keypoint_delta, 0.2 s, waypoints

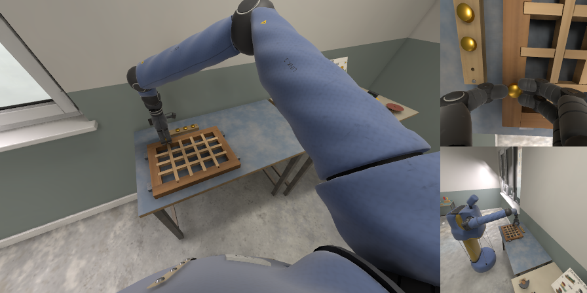R -304 589 594, -1 100 1, 38 1 -92, 16, tips 0 -21 159, 15 16 160, -15 19 160. Base. Head -5 47. Camera 643, 0 74 68, 100 0 0

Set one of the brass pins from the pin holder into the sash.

R499502499506500486495500514t500502499i500497499m500496499
